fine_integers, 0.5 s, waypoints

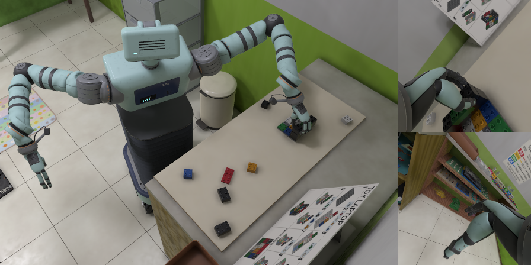R 263 -498 823, 0 0 -100, 100 0 0, 81, tips 13 -10 103, 18 89 104, 3 90 105. L 499 452 894, 2 3 -100, -96 -28 -3, 26, tips 13 -21 104, 19 -60 105, 6 -60 105. Base. Camera 1049 -216 1892, -55 24 -80, 41 91 0
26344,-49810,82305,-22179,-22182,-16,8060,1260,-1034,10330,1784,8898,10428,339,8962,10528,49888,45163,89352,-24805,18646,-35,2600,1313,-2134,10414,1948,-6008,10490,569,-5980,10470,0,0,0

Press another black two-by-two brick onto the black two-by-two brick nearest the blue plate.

26321,-49851,82288,-22172,-22176,-15,8060,1258,-1031,10331,1785,8896,10429,337,8961,10529,49822,45052,87698,-24813,18657,-31,1043,1713,-5334,9014,1858,-4399,10087,448,-4376,9862,6,-17,0
